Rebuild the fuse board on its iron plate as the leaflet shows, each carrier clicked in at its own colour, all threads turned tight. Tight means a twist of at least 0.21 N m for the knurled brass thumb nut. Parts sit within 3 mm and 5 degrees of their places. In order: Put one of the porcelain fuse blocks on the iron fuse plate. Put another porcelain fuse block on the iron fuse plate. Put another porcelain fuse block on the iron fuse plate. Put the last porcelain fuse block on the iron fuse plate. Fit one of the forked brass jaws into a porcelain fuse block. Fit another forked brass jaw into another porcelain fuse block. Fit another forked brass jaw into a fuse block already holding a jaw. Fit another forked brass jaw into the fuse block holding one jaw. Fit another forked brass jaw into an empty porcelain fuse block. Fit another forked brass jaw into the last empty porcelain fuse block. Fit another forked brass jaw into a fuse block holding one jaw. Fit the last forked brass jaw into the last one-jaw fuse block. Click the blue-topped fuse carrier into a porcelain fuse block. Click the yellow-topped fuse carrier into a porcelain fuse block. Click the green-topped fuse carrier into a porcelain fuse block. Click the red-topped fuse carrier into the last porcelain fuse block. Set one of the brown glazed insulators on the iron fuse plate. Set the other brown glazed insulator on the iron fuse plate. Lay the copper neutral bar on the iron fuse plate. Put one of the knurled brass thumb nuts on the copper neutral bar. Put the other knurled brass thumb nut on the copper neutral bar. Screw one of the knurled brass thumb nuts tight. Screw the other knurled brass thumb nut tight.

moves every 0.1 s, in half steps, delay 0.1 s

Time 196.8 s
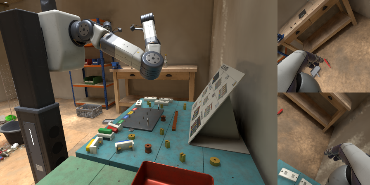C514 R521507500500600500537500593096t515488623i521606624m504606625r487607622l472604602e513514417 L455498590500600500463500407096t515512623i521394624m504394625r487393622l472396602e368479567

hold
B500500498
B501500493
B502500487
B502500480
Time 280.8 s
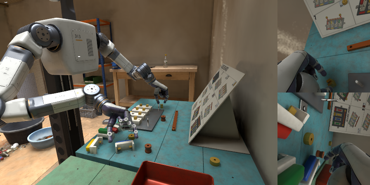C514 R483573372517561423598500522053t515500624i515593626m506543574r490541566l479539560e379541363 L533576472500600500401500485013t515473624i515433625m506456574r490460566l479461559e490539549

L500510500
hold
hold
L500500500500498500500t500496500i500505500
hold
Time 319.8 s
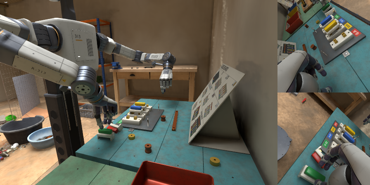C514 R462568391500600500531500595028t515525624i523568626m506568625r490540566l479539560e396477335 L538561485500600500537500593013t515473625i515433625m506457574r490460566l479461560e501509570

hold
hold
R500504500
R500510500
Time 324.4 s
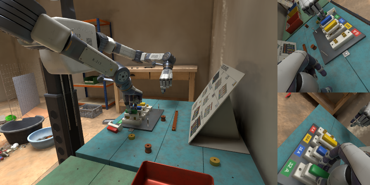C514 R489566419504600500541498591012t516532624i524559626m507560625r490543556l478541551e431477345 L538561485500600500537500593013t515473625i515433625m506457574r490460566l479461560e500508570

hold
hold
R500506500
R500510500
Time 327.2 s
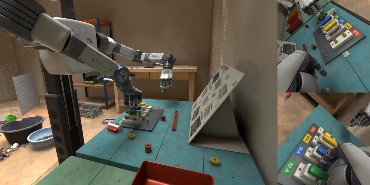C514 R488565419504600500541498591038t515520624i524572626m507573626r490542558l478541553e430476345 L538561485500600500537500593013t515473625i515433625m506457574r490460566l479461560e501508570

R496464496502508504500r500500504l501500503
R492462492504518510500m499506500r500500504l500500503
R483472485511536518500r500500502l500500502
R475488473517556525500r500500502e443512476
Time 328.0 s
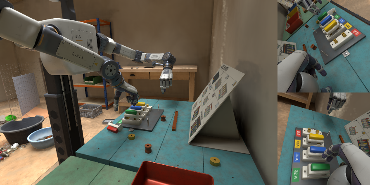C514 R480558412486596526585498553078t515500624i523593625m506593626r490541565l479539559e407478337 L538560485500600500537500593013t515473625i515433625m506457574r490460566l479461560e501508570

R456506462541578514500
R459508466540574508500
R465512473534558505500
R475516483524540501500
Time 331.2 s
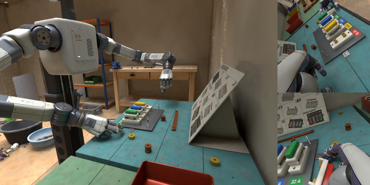C514 R468580406549557566580500440078t515500624i523593625m506593626r490540566l479539559e360520352 L538561485500600500537500593013t515473625i515433625m506457574r490460566l479461560e501508570

hold
R500502500l500499501
hold
Rt500506500i500493500m500495499
R500502500502498500500
Rt500506500i500493500m500495500
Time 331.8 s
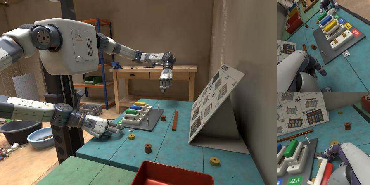C514 R468580406549558565580500440072t515503624i523589625m506591625r490540566l479539560e360519352 L538561485500600500537500593013t515473625i515433625m506457574r490460566l479461560e501508570

Rt500505500i500494500m500495500
Rt500505500i500499500m500495500
Rt499500500m500495500
Rt500501500i500499500m500500501
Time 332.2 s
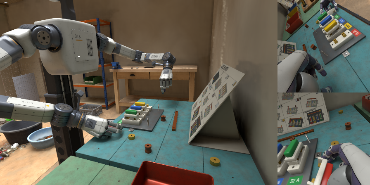C514 R468580406549557566580500441062t515508624i524585625m506585625r490540565l479539559e360519352 L538561485500600500537500593013t515473625i515433625m506457574r490460566l479461560e501508570

Rt500509500i500494500m500497500r500500499l500501499
Rt501518499i500490500m500493499r500500497l500500498
Rt501524498i499488500m500489498l500500497
Rr500500497l500500497
Rt501523497i499487499m500489498r500500497
R500494500500502500500r500500497l501501498
R500482500r500500497l501501498
R504470498496500502500
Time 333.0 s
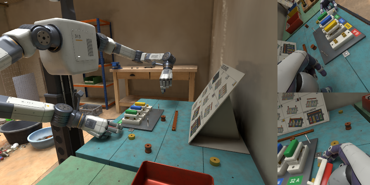C514 R468580406549558566580500440060t515509624i524584625m506584625r490540561l479540555e360518352 L538561485500600500537500593013t515473625i515433625m506457574r490460566l479461560e501508570

R506464494488496508500t502523497r500501497l500500498
R507470486475492519500
R509482478461490528500t503523497l500500498
R511490472451488532500
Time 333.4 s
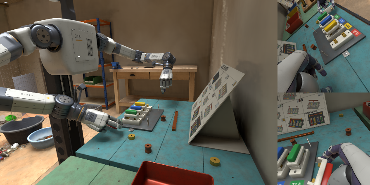C514 R469574403539572557582500443060t515509624i524584625m506584625r491540558l479540552e368509344 L538561485500600500537500593013t515473625i515433625m506457574r490460566l479461560e501508570

R513494469439484538500r499501499l500501499
R513496467430482543500
R513496467422480545500
R515496467420480543500r500501499l500501499
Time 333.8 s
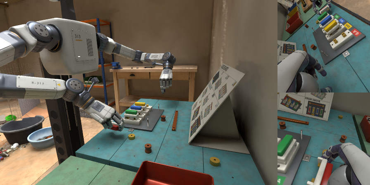C514 R470574396514596524588499452060t516509624i524584625m506584625r490541557l479541551e383512342 L538561485500600500537500593013t515473625i515433625m506457574r490460566l479461560e501508570

R515498467417480539500e613550522
R515502467417480535500e611544528
R515504465415480531500e605538534
R513506465415482529500e594534538
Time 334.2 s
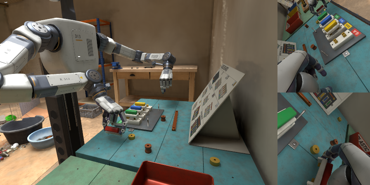C514 R472574387488594467594500466060t516509624i524584625m506584625r490542556l478542551e404520347 L538561485500600500537500593013t515473625i515433625m506457574r490460566l479461560e501508570

R511512470421484523500e576530537
R509520474433484519500e559522532
R507524482454490512500
R504524492474494505500
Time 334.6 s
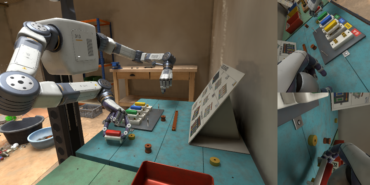C514 R474576379481562424597501477060t516509624i524584625m506584625r490542556l478542551e417525353 L538561485500600500537500593013t515473625i515433625m506457574r490460566l479461560e501508570

R500516498
hold
R500500500500500500500
hold
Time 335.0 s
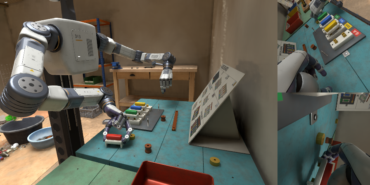C514 R474578378482556419598500478060t516509624i524584625m506584625r490542556l478542551e417526354 L538561485500600500537500593013t515473625i515433625m506457574r490460566l479461560e501508570

hold
R500502502498500500500
R500506502
R500508502
R500506500
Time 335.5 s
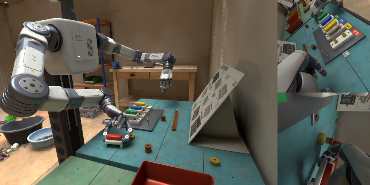C514 R474579378482556419598500478060t516509624i524584625m506584625r490542556l478542551e418527355 L538561485500600500537500593013t515473625i515433625m506457574r490460566l479461560e501508570

R500504500t500523497r500501500
hold
hold
Lt500501500i500498501m500500501
Lt500509501i500489502m499499511
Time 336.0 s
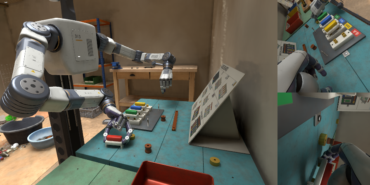C514 R474580378482556419598500478060t516509624i524584625m506584625r490543556l478542551e418527355 L538561485500600500537500593013t515473625i515433625m506457574r490460566l479461560e501508570

Lt500523502i502479502m498485535
Lt500533500i505471500m499463547
Lt500530497i507474497m499443537
Li506483496m502457515
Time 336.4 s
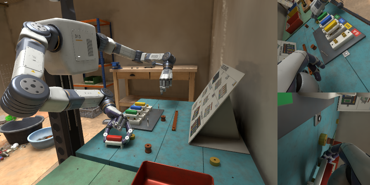C514 R474580378482556419598500478060t515509624i524584625m506584625r490543556l478542551e417527355 L538561485500600500537500593078t515505625i520401626m504422624r490460566l479461560e501508570

Lm502473502
Lm501489499
hold
hold
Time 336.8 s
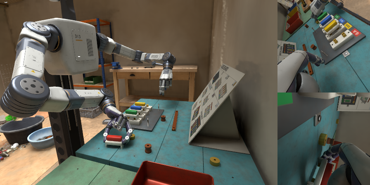C514 R474580378482556419598500478060t515509624i524584625m506584625r490543556l478542551e417527355 L538561485500600500537500593096t515512623i523398626m506394625r490460566l479461560e501508570

Rt501516499i499491500m500493499
Rt500505500i500497500m500498500
Rt500499500i500501500m500501500
Rt500497500i500503500m500503500
Rt500495500i500505500m500505500
R500498500t500491500i500509500m500509500r500498503l500499501
R500486500t500494500i500506500m500506500r500498506l500498505
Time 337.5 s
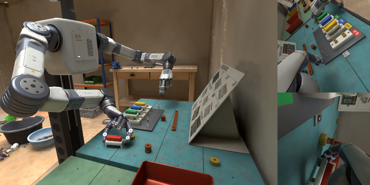C514 R474580378482556419598500478073t515503624i524591626m506590625r490542557l478541551e417527355 L538561485500600500537500593096t515512623i523398626m506394625r490460566l479461560e501508570

R500470500500498500500i500502500r500499504l500499504
R500452498506492500500r500500502l501499506
R498444498512480500500t500501500r500500502
R496454494526460499500l501499504
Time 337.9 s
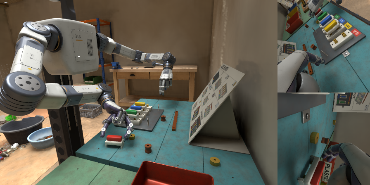C514 R474571378487559420599501485078t515500624i524593625m506593625r490541561l479539557e415522351 L538561485500600500537500593096t515512623i523398626m506394625r490460566l479461560e501508570

R492474492538442499500r500500502l500500502e393406430
R492488490542434502500r500500502l500500501e375392437
R492494492540434508500r500500502
R494496494538440510500r500500502
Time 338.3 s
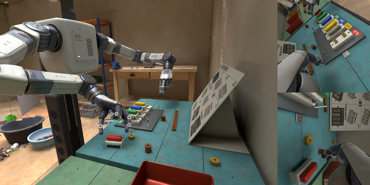C514 R474568377516578439596502528078t515500624i524593626m506593625r490541564l479539559e393503339 L538561485500600500537500593096t515512623i523398626m506394625r490460566l479461560e501508570

R496496494535448513500
R498498494529454513500r500499501
R500500494527456513500e472450495
R500500492523460513500
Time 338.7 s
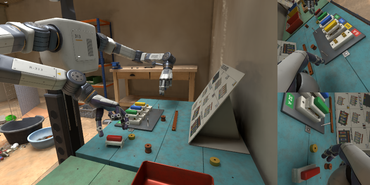C514 R473568377525591467578501562078t515500624i524593626m506593625r490540566l479539559e381490337 L538561485500600500537500593096t515512623i523398626m506394625r490460566l479461560e501508570

R504498492519466513500
R502498494515468515500
R504498494515470515500
R504500496515470513500
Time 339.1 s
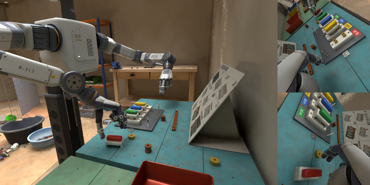C514 R473568376521596480565502576078t515500624i524593626m506593625r490540566l479539559e383484336 L538561485500600500537500593096t515512623i523398626m506394625r490460566l479461560e501508570

R504500496513466518500e526510499
R502500496515452527500
R504500498519442533500
R506496500517450527500
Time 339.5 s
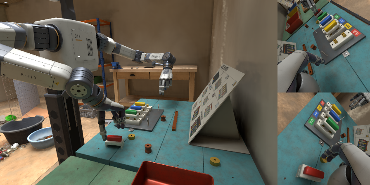C514 R474568376506600497533500594078t515500624i524593626m506593625r490540566l479539559e392487336 L538561485500600500537500593096t515512623i523398626m506394625r490460566l479461560e501508570

R504498502509466520500
R500498500502482512500
hold
hold
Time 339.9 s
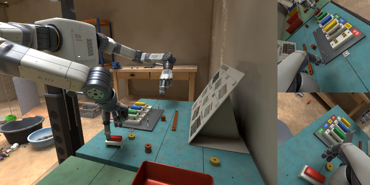C514 R474568376500600500522500598078t515500624i524593626m506593625r490540566l479539559e399488336 L538561485500600500537500593096t515512623i523398626m506394625r490460566l479461560e501508570

hold
hold
hold
hold
hold
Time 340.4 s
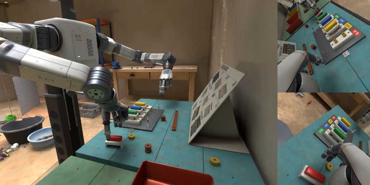C514 R474568376499600500522500598078t515500624i524593626m506593625r490540566l479539559e399488336 L538561485500600500537500593096t515512623i523398626m506394625r490460566l479461560e501508570

hold
Rt500511500i500490500m500489500
Rt500512500i500489500m500488500
Rt500511500i500489500m500488500
Rt500510500i500488500m500488500
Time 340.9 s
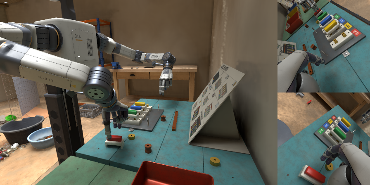C514 R474568376499600500522500597056t516511625i524582626m506582625r490540566l479539559e399488336 L538561485500600500537500593096t515512623i523398626m506394625r490460566l479461560e501508570

Rt499510500i500488500m500488500
Rt499509500i500489500m500493500
Rt500508500m500495500
Rt500503499i499497499m500497499
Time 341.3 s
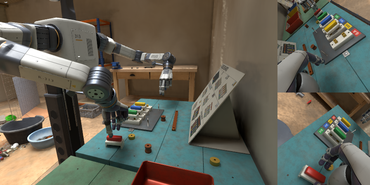C514 R474568376499600500522500597032t515522625i524569626m506571625r490540566l479539559e399488336 L538561485500600500537500593096t515512623i523398626m506394625r490460566l479461560e501508570

Rt500503500i500499500m500498500
R500500500500498500500t500506499i500497499m500497499
Rt500501500i500501500m501500500
R500500500500500500500i500501500
hold
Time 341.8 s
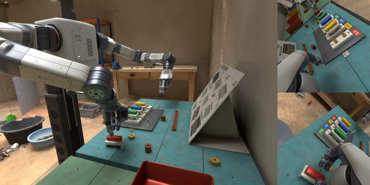C514 R474568376499600500522500598027t515526624i524568625m507568625r490540566l479539559e399488336 L538561485500600500537500593096t515512623i523398626m506394625r490460566l479461560e501508570

R500502500
R500508502
R500514502
R500526500
R500534500
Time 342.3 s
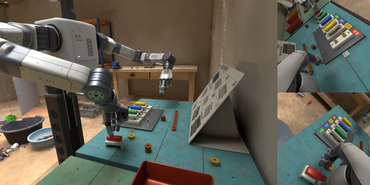C514 R474570376499600500522500598028t515525624i524568625m507568625r490540566l479539559e400489336 L538561485500600500537500593096t515512623i523398626m506394625r490460566l479461560e501508570

R500530502
R500520502
R500510500
hold
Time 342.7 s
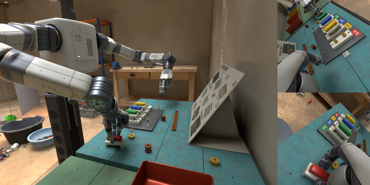C514 R474575377499600500522500598028t515525624i524568625m507568625r490540566l479539559e401491337 L538561485500600500537500593096t515512623i523398626m506394625r490460566l479461560e501508570

hold
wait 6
Rt500504500i500496500m500496500
hold
Rt500504500i500495500m500496500
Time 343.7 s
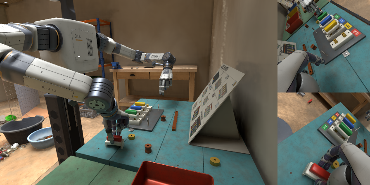C514 R474575376499600500522500598022t515528624i524565625m507566625r490540566l479539559e401491337 L538561485500600500537500593096t515512623i523398626m506394625r490460566l479461560e501508570

Rt500504500i500495500m500496500
Ri500495500m499500500
Rt500503500i500495500
Rt500500499i500499500m500499500
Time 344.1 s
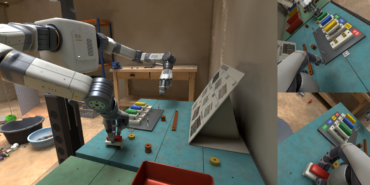C514 R474575376499600500522500598017t515531624i524561626m506564625r490540566l479539559e401491337 L538561485500600500537500593096t515512623i523398626m506394625r490460566l479461560e501508570

R500498500t501508498i499496498m500495499r500501499l500500499
R500486502t502516495i498492497m500491497r500500497l500500497
R504466508t502520493i498490496m499490496l501500497e494480496
R511434530500502498500r500500497e498470496
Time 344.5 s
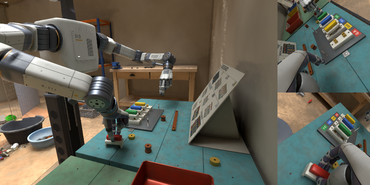C514 R474572377500600500522500598013t515533623i524561625m506561625r490540563l479539557e401490336 L538561485500600500537500593096t515512623i523398626m506394625r490460566l479461560e501508570

R520412557500504500500i498489496r500500497l501501498e508470498
R534408589500504500500t502518494l500500498e530468501
R545420614500506500500r500500497l500500498e560472508
R549448628500506500500l500500498e585480517
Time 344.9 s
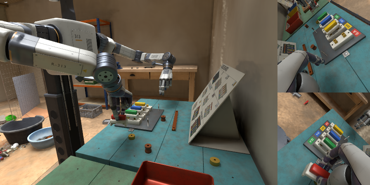C514 R480555393500600500525500597012t515533623i523561625m506561625r491540560l479540554e407484337 L538561485500600500537500593096t515512623i523398626m506394625r490460566l479461560e501508570

R549474634502508500500r500501497l500501498e599488526
R549492634502508500500e607494536
R549498634500508500500e612494546
R549498636500508500500r499501499l500501499e616488557
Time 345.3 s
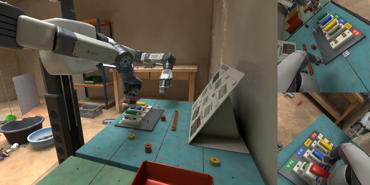C514 R490552421499600500530501595012t515533624i523561625m506561625r491541558l479540552e429481344 L538561485500600500537500593096t515512623i523398626m506394625r490460566l479461560e501508570

R549500634502508498500e615488570
R549506632502506498500e609492578
R549514628502506498500r500501499l500501499
R540532608500506500500
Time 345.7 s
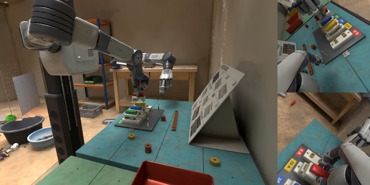C514 R500553448500600500534500594012t515533624i523561625m506561625r490542557l478542552e451480360 L538561485500600500537500593096t515512623i523398626m506394625r490460566l479461560e501509570

R531548583500506500500
R520546549
R511534524
R504518506
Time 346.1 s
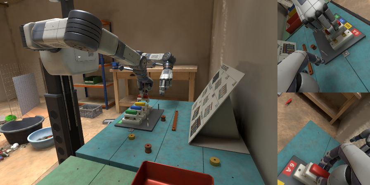C514 R505561461499600500537500593012t515533624i523561625m506561625r490542556l478542551e460485371 L538561485500600500537500593096t515512623i523398626m506394625r490460566l479461560e501509570

hold
hold
hold
Rt501518494r500501499
hold
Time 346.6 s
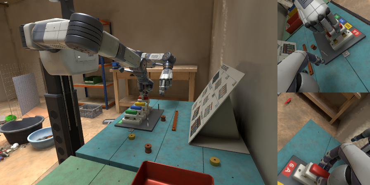C514 R505562461500600500537500593012t515533624i523561625m506561625r490543556l478542551e460486371 L538561485500600500537500593096t515512623i523398626m506394625r490460566l479461560e501509570

hold
hold
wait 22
R500502498504502498500
R500504496506502496500
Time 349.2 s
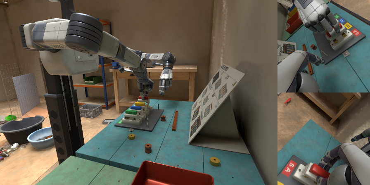C514 R505562461500600501537499593012t514533624i523560625m506561625r490543556l478542551e460486370 L538561485500600500537500593096t515512623i523398626m506394625r490460566l479461560e501509570

R498510498
R498514500
R500516500502500500500
R502514500e500506502
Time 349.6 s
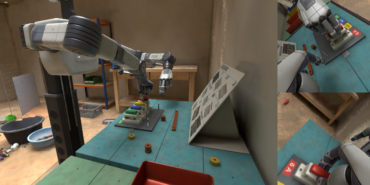C514 R505565461501600503537497593012t514533624i523560625m506561625r490543556l478542551e459488370 L538561485500600500537500593096t515512623i523398626m506394625r490460566l479461560e501509570

R502512500e502502504
R500508500
hold
hold
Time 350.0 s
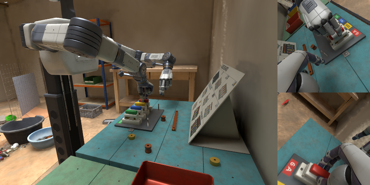C514 R505567461502600504537496593012t514533624i523560625m506561625r490543556l478542551e459489370 L538561485500600500537500593096t515512623i523398626m506394625r490460566l479461560e501508570

hold
hold
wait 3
R500506500
R500510500
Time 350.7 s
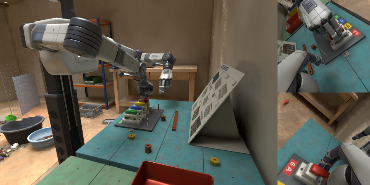C514 R505567461502600504537496593012t514533624i523560625m506561625r490543556l478542551e459489370 L538561485500600500537500593096t515512623i523398626m506394625r490460566l479461560e501508570

R500514500
R500520498
R500522498500500500500
R502524498
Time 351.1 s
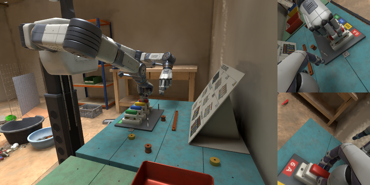C514 R505567461502600505538495592012t514533624i523560625m506561624r490543556l478542551e459489370 L538560485500600500537500593096t515512623i523398626m506394625r490460566l479461560e501508570

R502526498t503519493i499490497
hold
R502522498 L504502500500500500500
R500518498
R500510498
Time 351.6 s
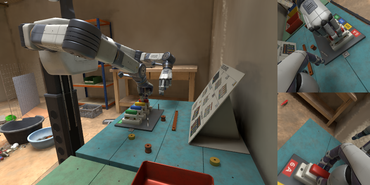C514 R505567461502600505538495592012t515533623i523560625m506561624r490543556l478542551e459490370 L538560485500600500537500593096t515512623i523398626m506394625r490460566l479461560e501508570

R500502498
R500498500
R500496500
R500494500 L500500500
